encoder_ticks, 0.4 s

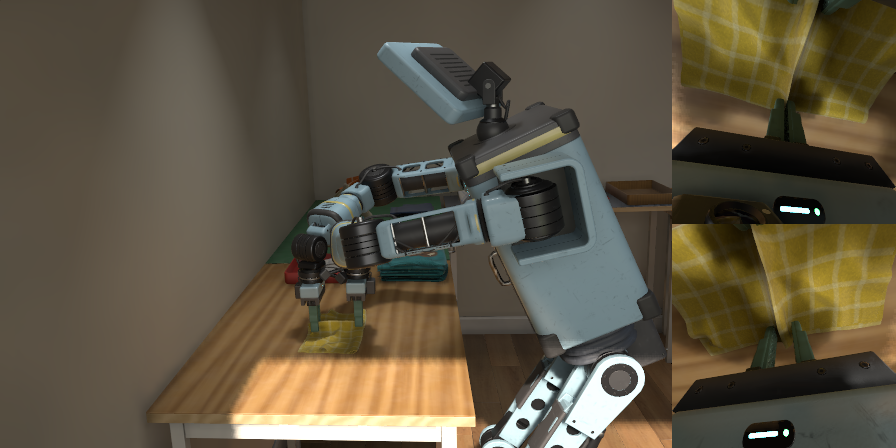R joints 108 20 -109 79 89 -69 -119, 542 -108 802, -1 -1 -100, 1 100 -1, 22. L joints 102 -6 -102 78 80 -77 86, 428 -108 811, 1 0 -100, 0 -100 0, 3. Torso joints 433. Base. Camera 263 1467 1430, 13 -97 -22, -99 -12 -6
3278,2273,803,2943,3062,1266,689,22,3207,1979,884,2931,2956,1173,3026,3,433,0,0,2048

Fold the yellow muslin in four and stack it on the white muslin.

3269,2271,800,2941,3052,1273,693,22,3207,1979,884,2930,2956,1173,3025,3,433,0,0,2048
